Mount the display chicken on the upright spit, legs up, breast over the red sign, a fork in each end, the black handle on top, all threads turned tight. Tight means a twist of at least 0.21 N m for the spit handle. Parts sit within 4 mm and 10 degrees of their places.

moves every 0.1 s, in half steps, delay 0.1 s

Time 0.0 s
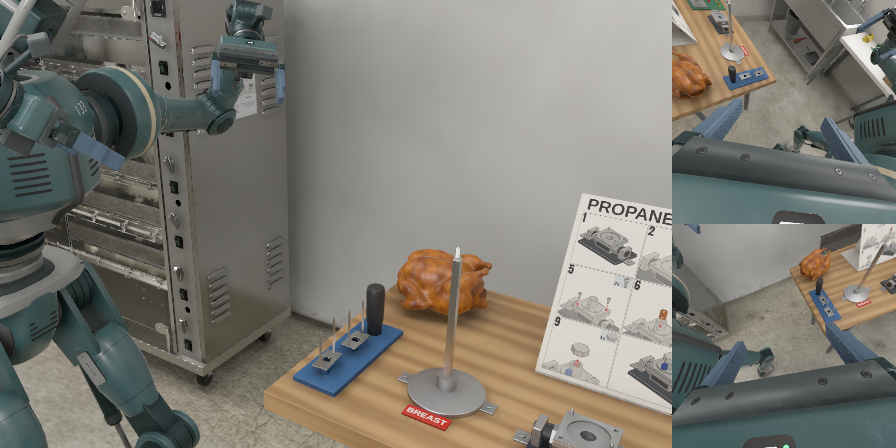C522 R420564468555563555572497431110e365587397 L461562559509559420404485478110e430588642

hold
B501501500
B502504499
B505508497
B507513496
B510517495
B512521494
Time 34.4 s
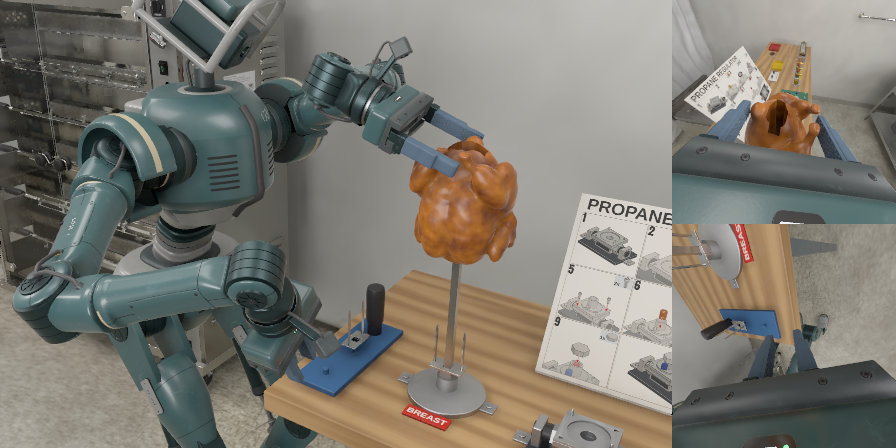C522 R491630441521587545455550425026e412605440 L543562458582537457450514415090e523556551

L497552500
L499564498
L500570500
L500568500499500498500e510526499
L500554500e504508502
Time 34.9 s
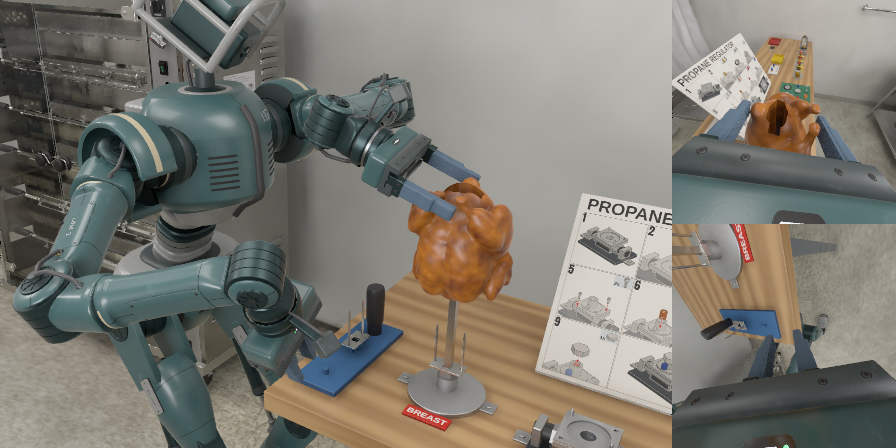C522 R491630441521587545455550425026e412605440 L543578458582537457450514415090e527563550

L500538500e501502502
L498518501
hold
hold
hold
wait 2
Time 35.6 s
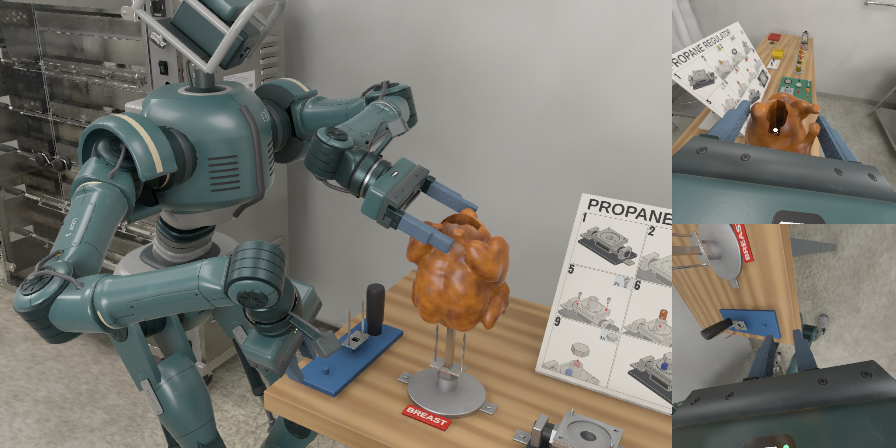C522 R491630441521587545456550425026e412605440 L543587458582537457450514415090e528565550

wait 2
L498508501
L498522504
L500534503
L498540501
L498546501
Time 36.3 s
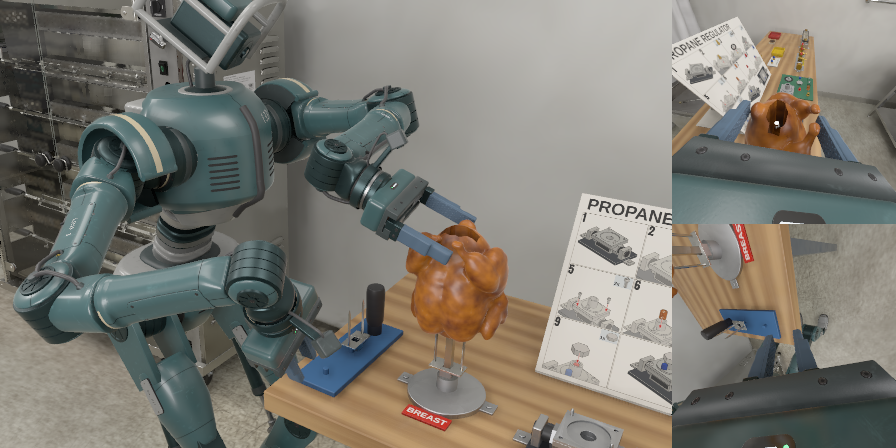C522 R491630441521587545456550425026e412605440 L543593458582537457450513415090e528567550

L500548500
L500542500
L499530498
L498524501
L500518503
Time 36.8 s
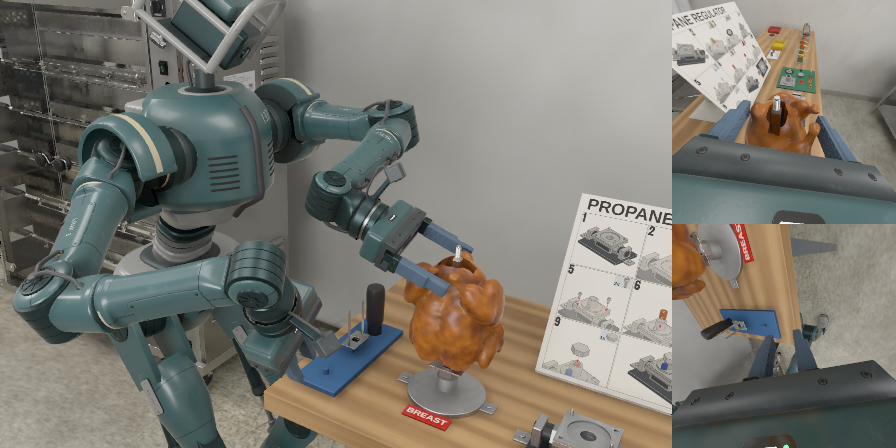C522 R491630441521587545456550425026e412605440 L543604458582537457449513415090e529573550

hold
L500500500
hold
hold
L500502500500500500520
hold
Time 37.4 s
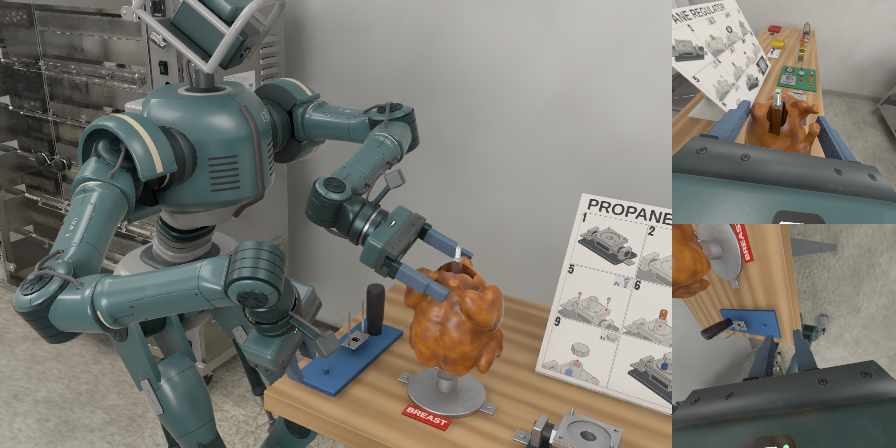C522 R491630441521587545456550425026e412605440 L543606458582537457450513415090e529574549

hold
hold
hold
hold
hold
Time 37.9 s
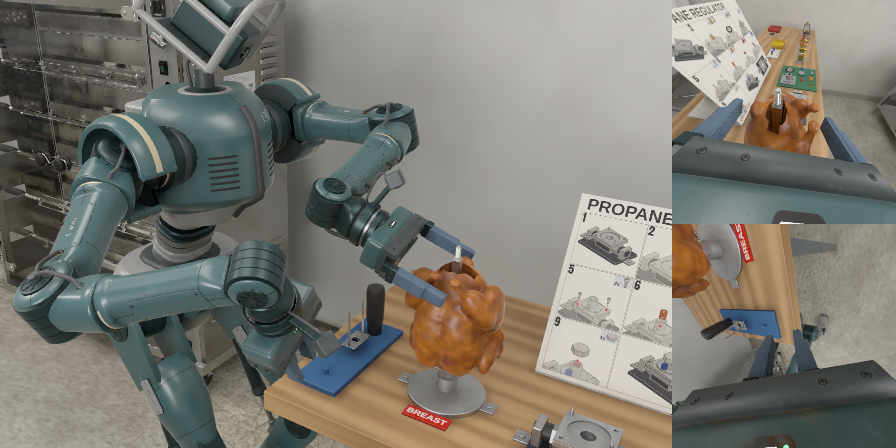C522 R491630441521587545456550425026e412605440 L543606458582537457450513415110e529575549

hold
hold
hold
L487494506
L471488512
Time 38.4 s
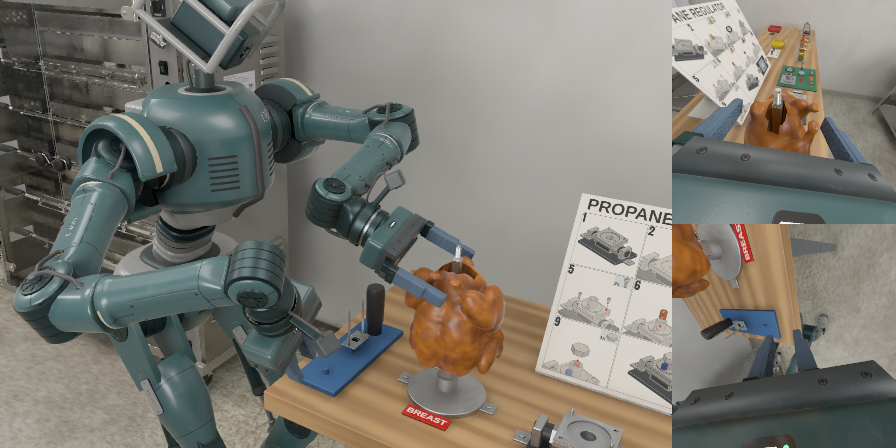C522 R491630441521587545456550425026e412605440 L543606458582537457450513415110e529575549

L455476521e492464499
L444466528e489454499
L446450526e489456502
L456438523498498501500e486448505
L475430514e483440507
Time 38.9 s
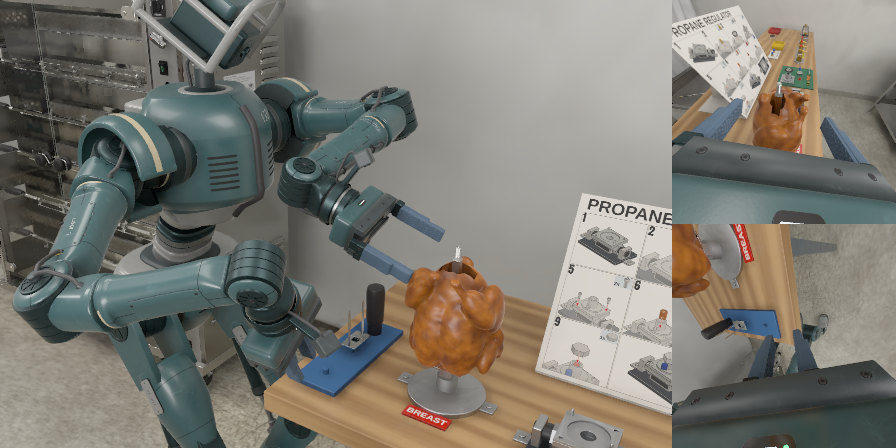C522 R491630441521587545456550425026e412605440 L531598464582537457449513415110e527566550

L488432505e485448510
L496446501501500502500
L500462500
L501482502
hold
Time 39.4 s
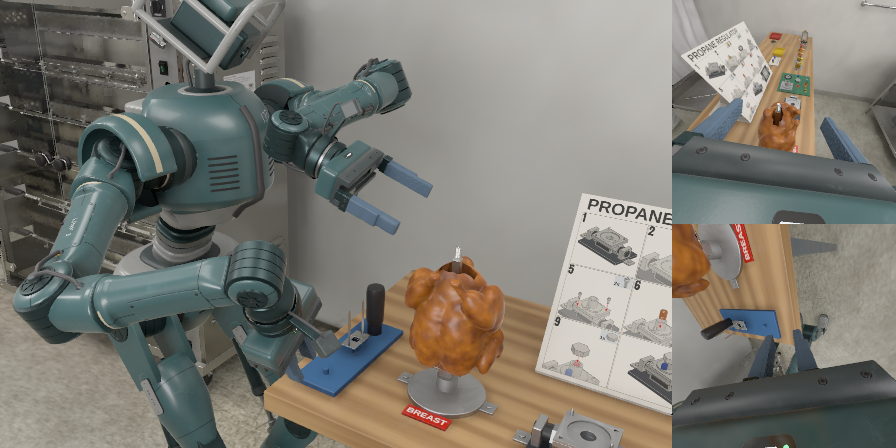C522 R491630441521587545456550425026e412605440 L527582466582538458450513415110e524555552

L500500500
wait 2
R500494500e501494502 L500492500e500494500
R500482500e501482502 L500480500e500482500
R500468500e501468502 L500468500e500468500
R500456500e503458500 L500458500e500458500
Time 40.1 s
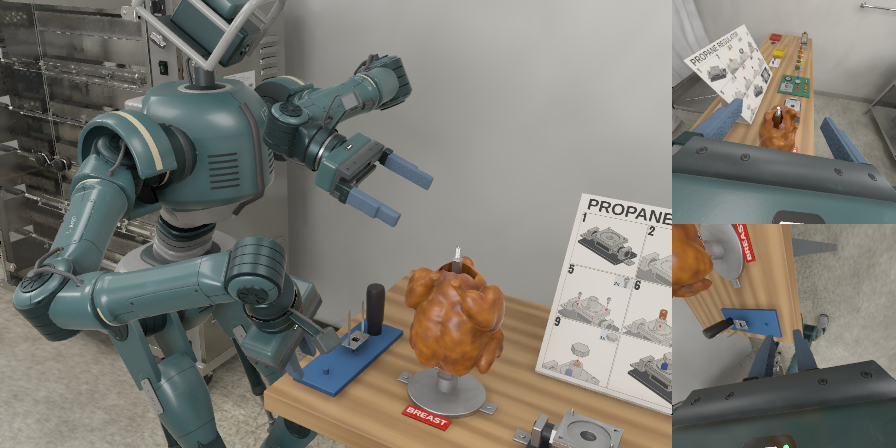C522 R491628441521587545456550425026e412603440 L527579466582537458450513414110e524552552

R500448500e502454499 L500450500e498454501
R500450500e502456499 L500450500e498456501
R499456498e502460499 L500456500e501458502
R500460500e500460500 L500460500e500460500
R500462500e500460500 L500462500e500460500
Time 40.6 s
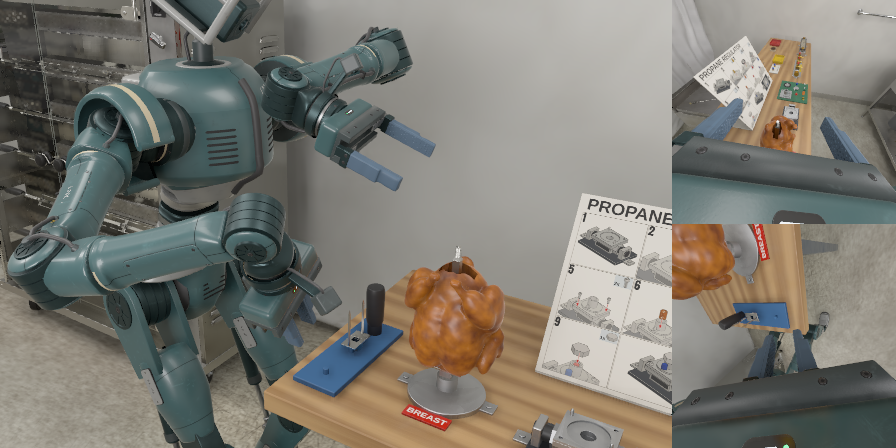C522 R491615441521587545455550425026e412591440 L527566466582537458450513414110e524540552

R500462500e500460500 L500462500e500460500
R500458500e500458500 L500460500e500460500
R500460500e500460500 L500462500e500460500
R500462500e500460500 L500462500e500460500
R500462500e500460500 L500460500e500460500
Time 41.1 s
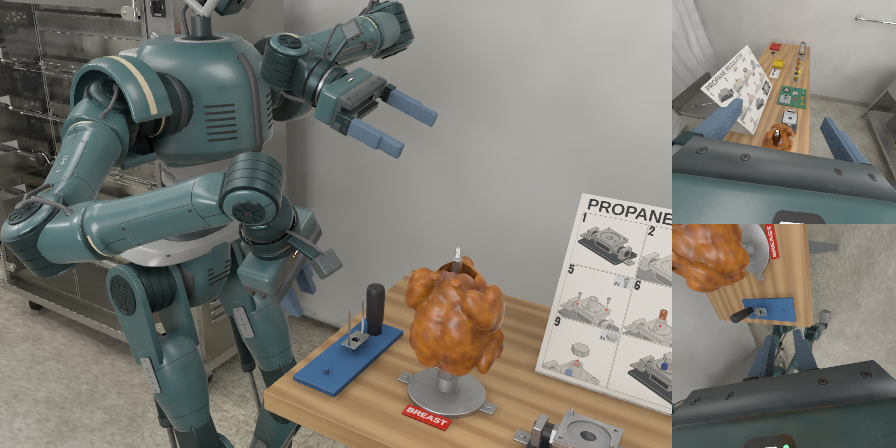C522 R491604441521587545455550425026e412580440 L527555466582537458450513414110e524529552

R500460500e500460500 L500460500e500460500
R500466500e500462500 L500468500e502464499
R500480500e498472501 L500480500e502474499
hold
hold
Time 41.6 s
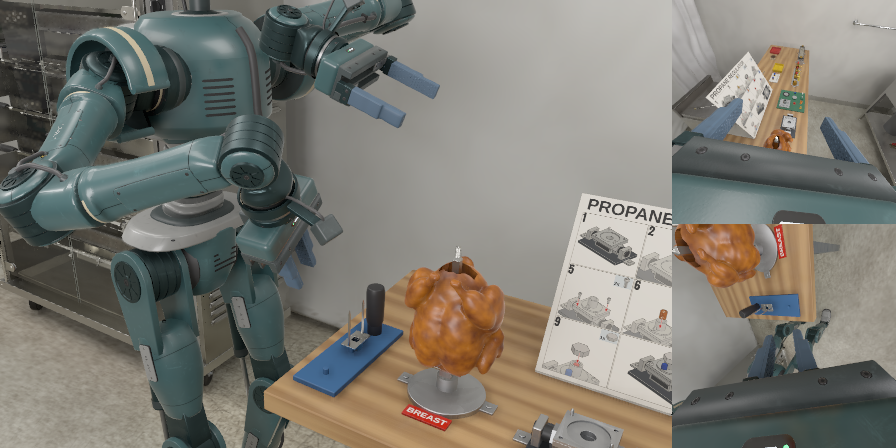C522 R491594441521587545456550425026e412570440 L527546466582538458450513414110e524519552

hold
hold
hold
L495518504501500504460
L489540509504500510460
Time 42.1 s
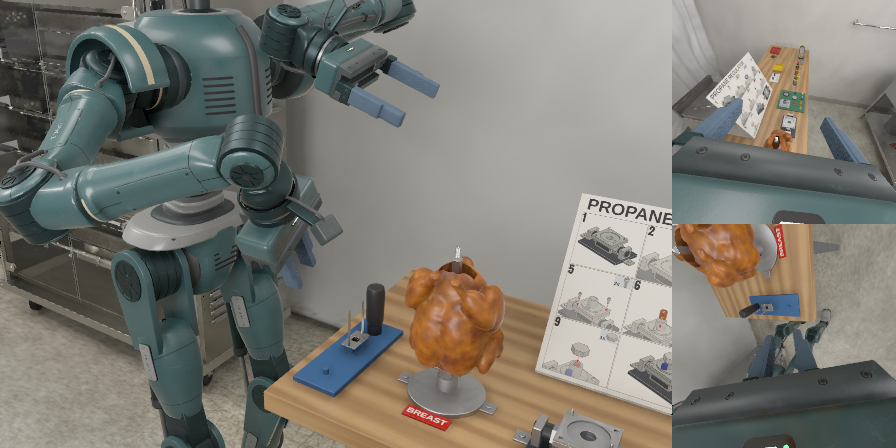C522 R491595441521587545456550425026e412570440 L527547466582538458450513414110e524519552

L482566516506500516460
L475584520509500519460
L473594521508500522460
L472598522510500523460
L471600525510500523460
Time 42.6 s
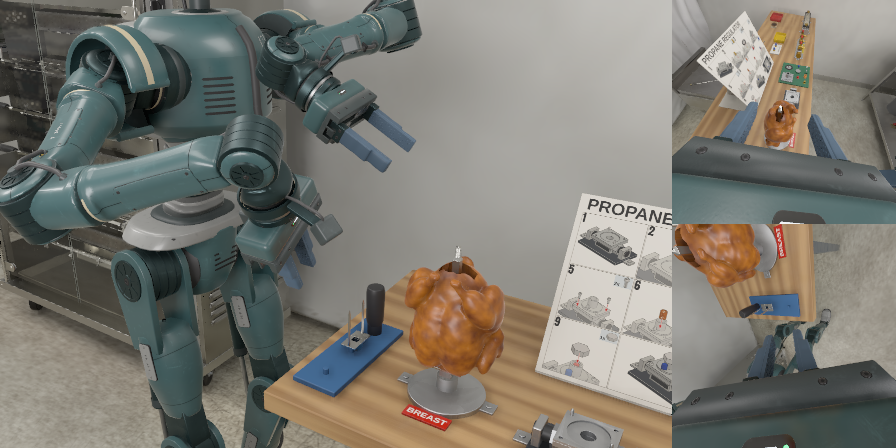C522 R491595441521587545456550425026e412570440 L521568471574554461448510415067e527528551

L470598524510500523464
L469600525511500525500
L470598524508500525500
L470598524508502525500
L471600525510502523500
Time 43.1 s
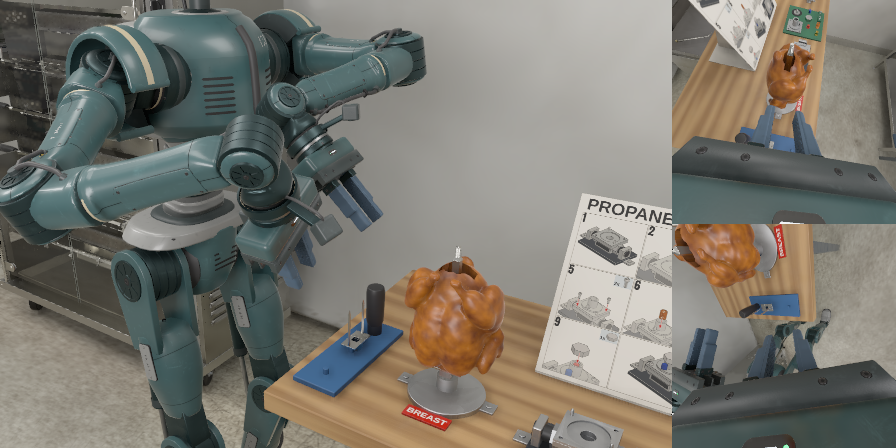C522 R491595441521587545456550425026e412570440 L513595478559573466446506416026e531542551

L469596525510500523500
L469596525510500523500
L471592525510500523500
L474584522508500522500e502540509
L479566516506500516500e498534507
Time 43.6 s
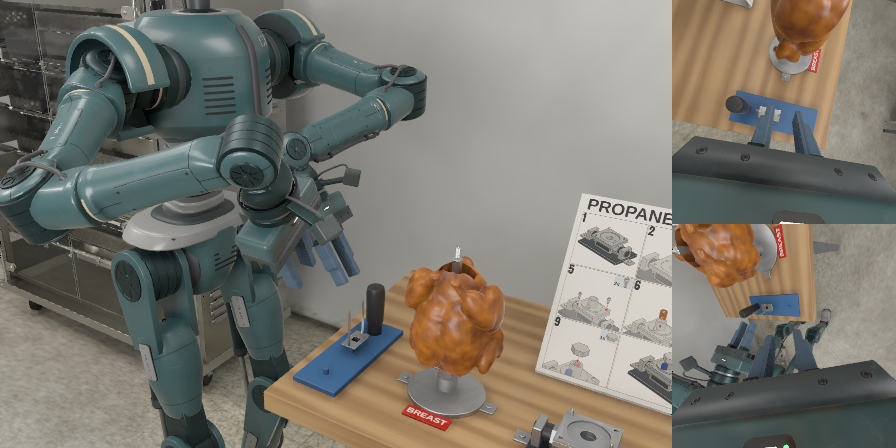C522 R491595441521587545456550425026e412570440 L504621485541587474445501417026e533558553

L487540509504500510500e500522506
L492522507e500512503
hold
hold
hold
hold
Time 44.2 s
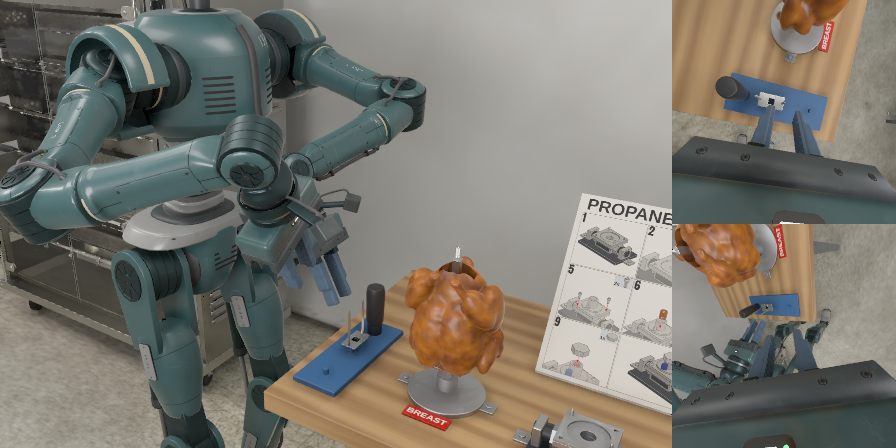C522 R491595441521587545456550425026e412570440 L501629487535590476445500417026e533563554

L507516496
L513532494501500502500
L515540492
L516542494500498500500
L513536494
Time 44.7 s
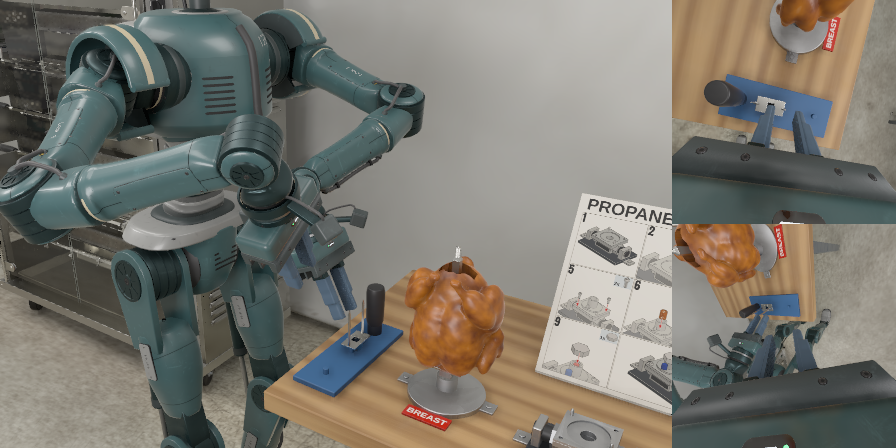C522 R491595441521587545456550425026e412570440 L504637486535591477445500416026e532566555

L510526494
hold
L502502499
hold
L500500500500500500474
hold
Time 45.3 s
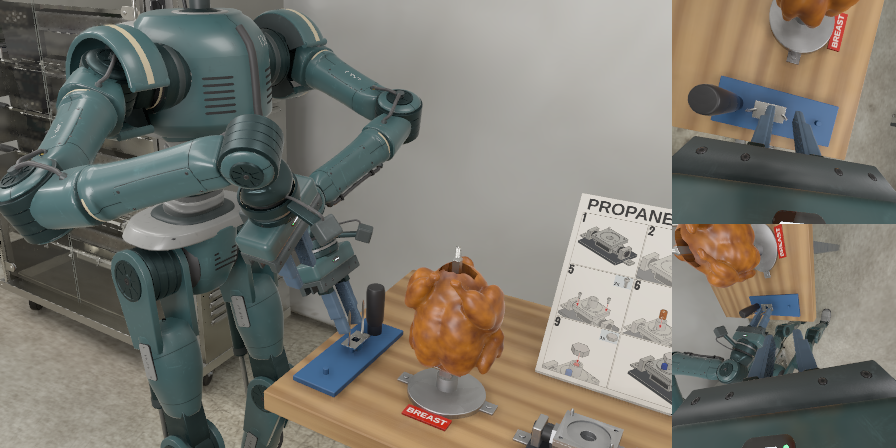C522 R491595441521587545456550425026e412570440 L506641485535591477445500416026e531569555

hold
hold
hold
hold
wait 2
R512494514506502498512 L500478500
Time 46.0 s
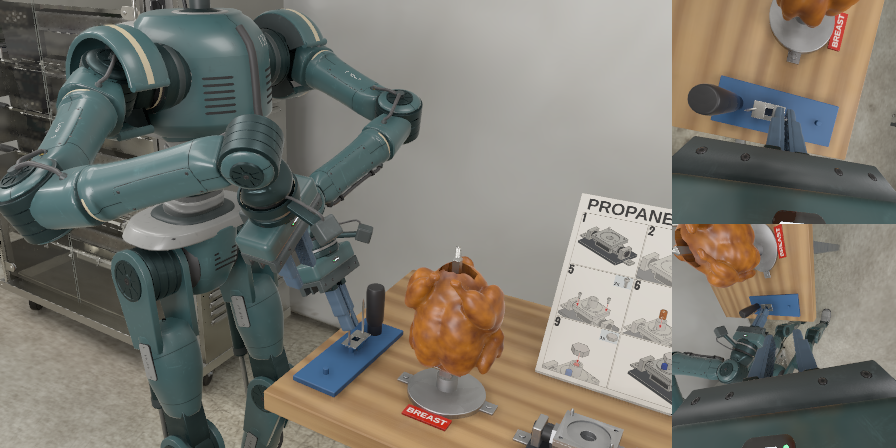C522 R491595441521587545456550425026e412570440 L506641485535591477445500416003e531569555

R525488531512506495500 L501456502498500501500
R541482549519510491500 L509444508491496505500
R551476561525512489500 L519442518482492513500
R559474568528512489500 L525456523475490517500
R559472568528512489500 L528472526473490518500
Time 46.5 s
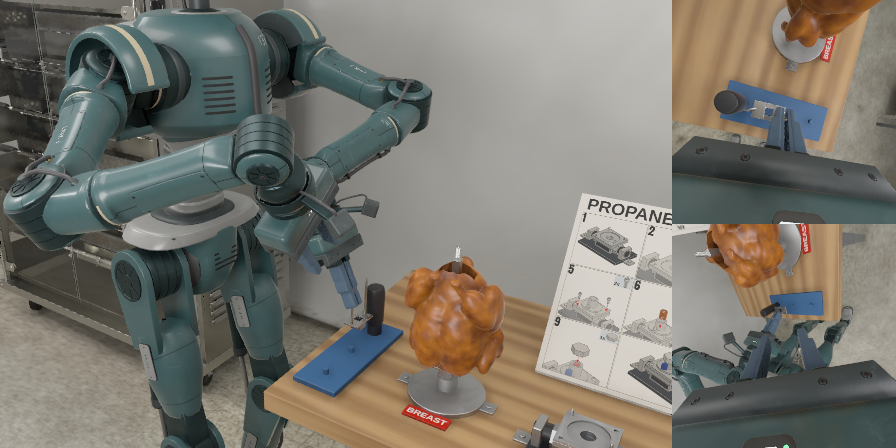C522 R499591451529578555454562436038e415572441 L508630487531591471448491415003e537565560

R557472567528514489500 L527480524473490518500
R557472567529514488500 L527482524473490518500
R559470568529514488500 L527482527472490517500
R558472566528514489500 L529480527470490518500
R557472565528514489500 L528478526472490519500e522504582
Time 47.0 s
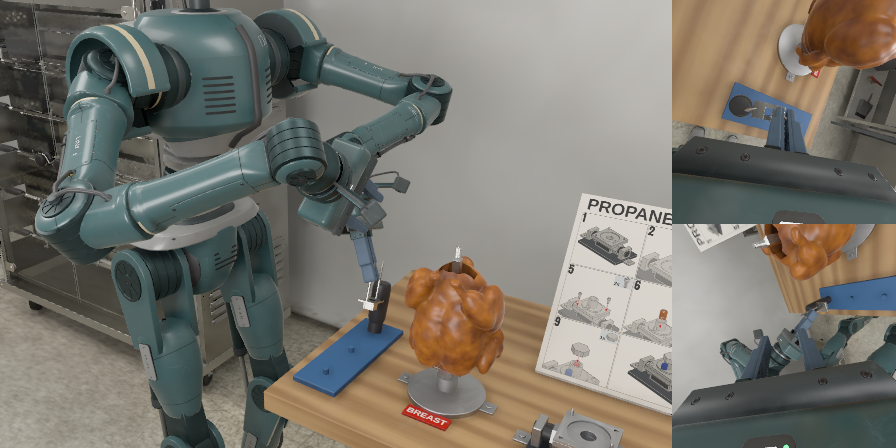C522 R515583470544557569455581461038e422579444 L515623494520585450461460417003e549567582

R557472565529514488500 L528474526473490518500e517504583
R557470562528514486500 L528470526473490518500e510508584
R558470563529514488500 L529466527472490519500
R556472560528514489500 L529460527472490517500
R550476557525512489500 L528456526472490517500
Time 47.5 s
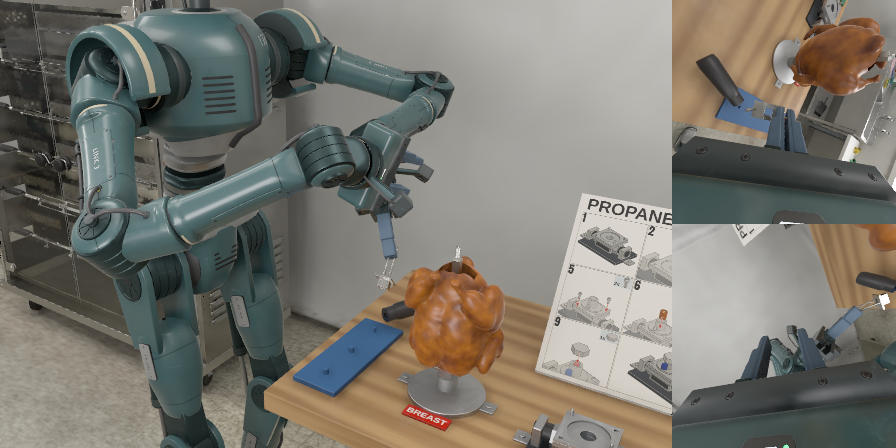C522 R532575488559532574462592491038e430587450 L523615501511571431479434428003e553569606

R538478544519510491500 L528448526473490518500
R526486530513508494500 L529440527472488519500e491488575
R513494515 L529434527470488518500e488484572
R504498505 L531428526470490518500
R502500499500500500500 L532426528472490519500
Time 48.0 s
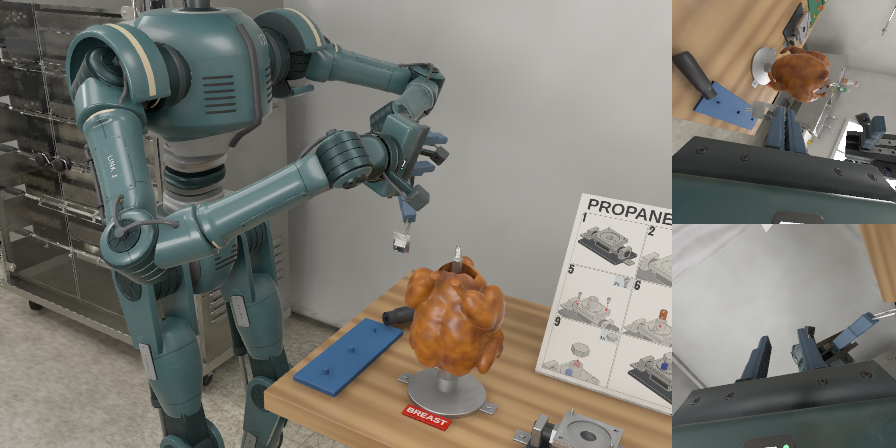C522 R541570499566516573468594508038e436592456 L532599509508552415499415447003e551567627

L532426528473490518500
L532424528472490517500
L531424529470490518500
L531426529470488518500
L529428527473490518500e475508541
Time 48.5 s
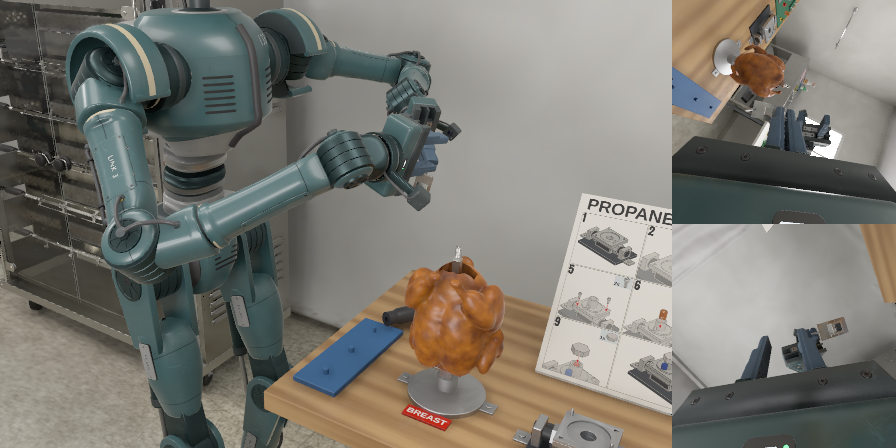C522 R541570499566516573468594508038e436592456 L540579517509530405519406472003e545563644

L524442521478492514500e480512528
L519460515484494509500e485512519
L511478509491496505500
hold
hold
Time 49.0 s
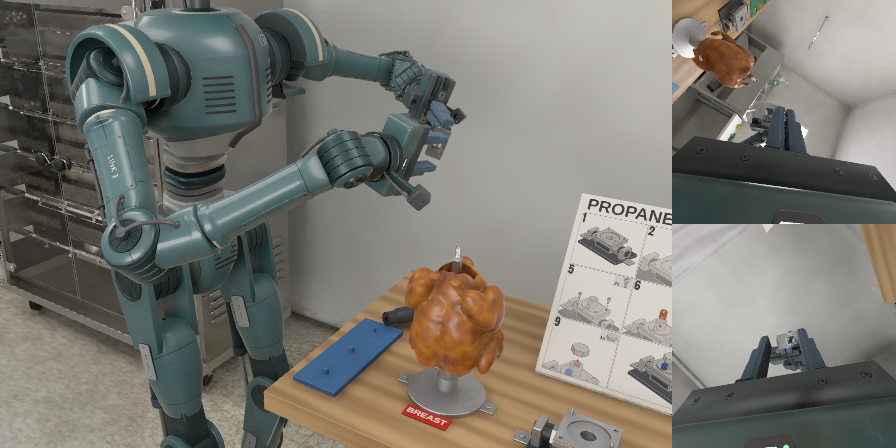C522 R541570499566516573468594508038e436592456 L546565522514514402532406491003e540565651

hold
R503500516
R508502530502500499500
R511502543502498496500e516516518
R513504545
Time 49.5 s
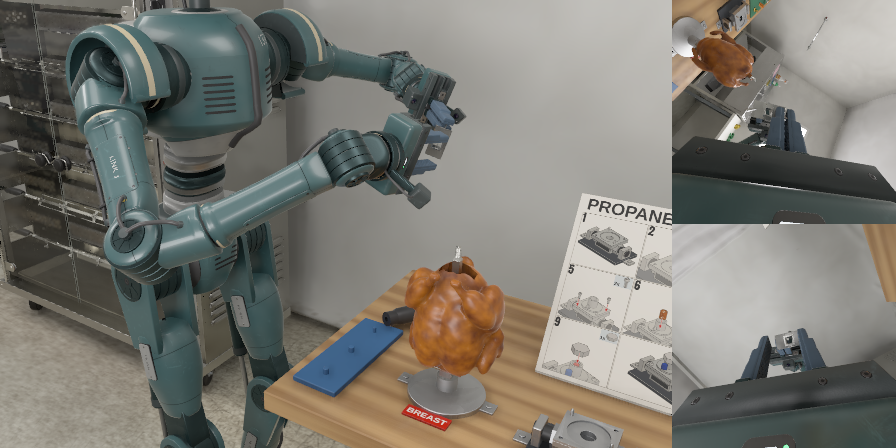C522 R542570502566515573469595509038e437593456 L546565522514514402532406491003e540565651

R510504536
R507500529
R505498524
R506500522
R503500513
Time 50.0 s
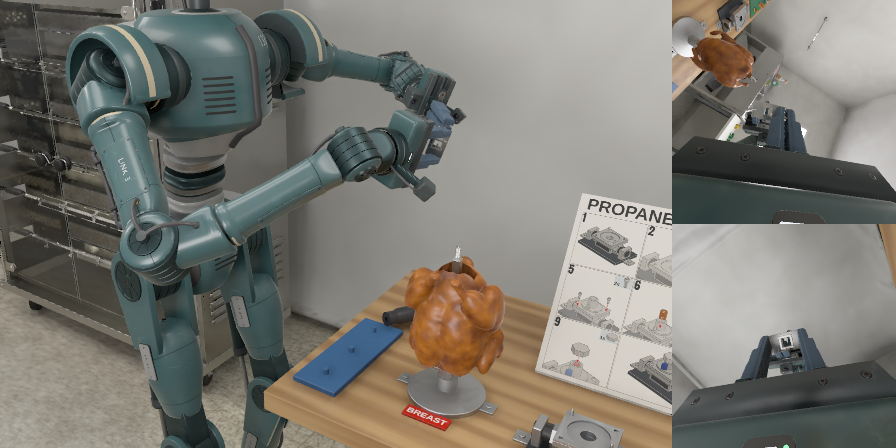C522 R544571512566514574470595509038e441594460 L546565522514514402532406491003e540566651

R501500504
hold
R500500500502500499462
hold
R500500500500500500500
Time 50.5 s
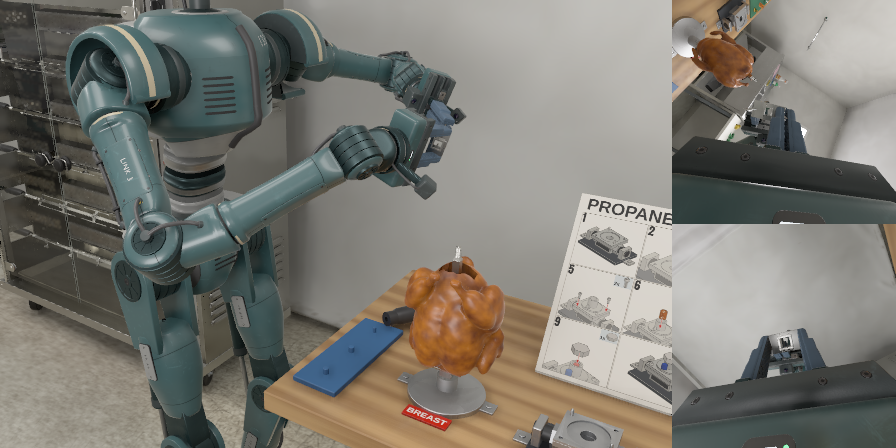C522 R545571513566514574470595509037e441595460 L546565522514514402532406491003e540565651

hold
hold
hold
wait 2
L500502500500500500519
hold
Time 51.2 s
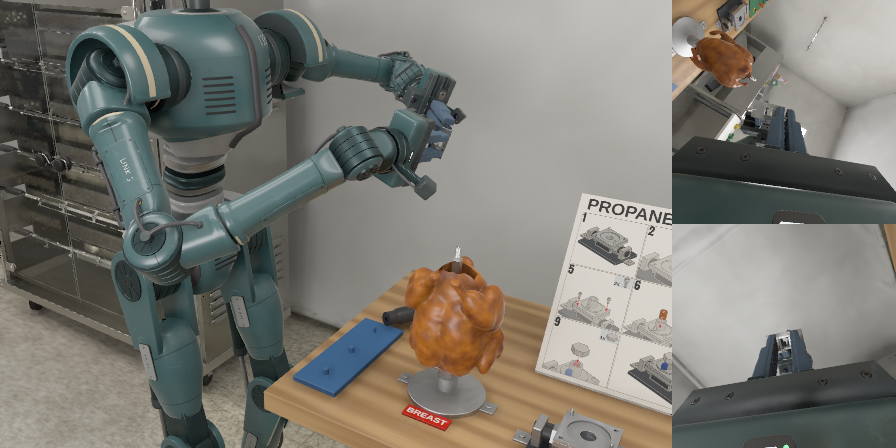C522 R545571513566514574470595509019e441595460 L546565522514514402532406491003e540566651

hold
hold
hold
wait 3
L505498517
L510498536
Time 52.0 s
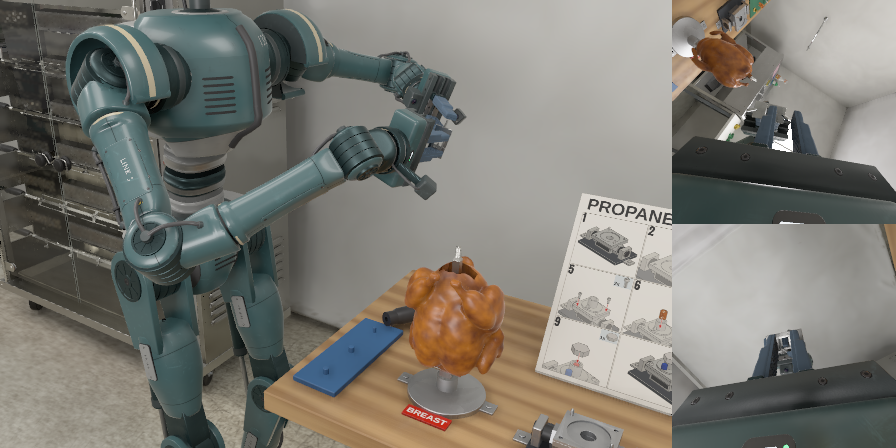C522 R545571513566514574470595509018e442595460 L546565522514514402532406491022e540566651

L512500553504502502500
R500500500499500498500 L513502560507502505533
R500498500493494495500 L510500545509502511500
R500494500488490492500 L507502526512504516500
R502492499485488492500 L502504514515504517500
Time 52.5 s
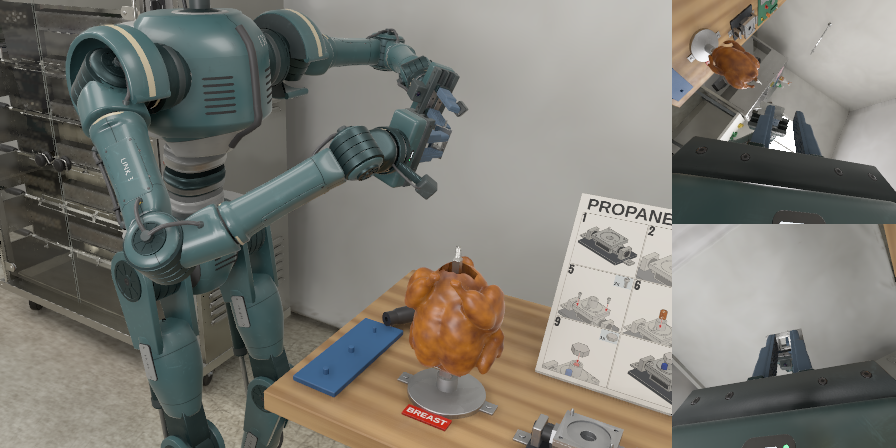C522 R545571513565514575472596506018e442594460 L549565535512519403536408486031e533553663

R500492500479484489500 L497506508517506520500
R500490503477480486500 L495504504520508523500
R501490502475480487500 L496504501520506523500
R500492500474480486500 L496504501517504520500
R499490498476478484500
